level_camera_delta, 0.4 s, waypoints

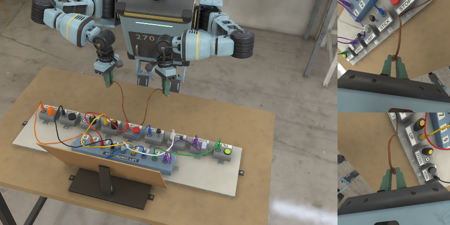R -217 1072 1246, 4 100 -9, -50 -6 -86, 13. L 32 1070 1198, 6 96 -28, -43 28 86, 13. Base. Camera 1234, 3 71 71, 100 -4 0

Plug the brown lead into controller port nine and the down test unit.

R502498502500500501487 L501499501500500500487 B522476441
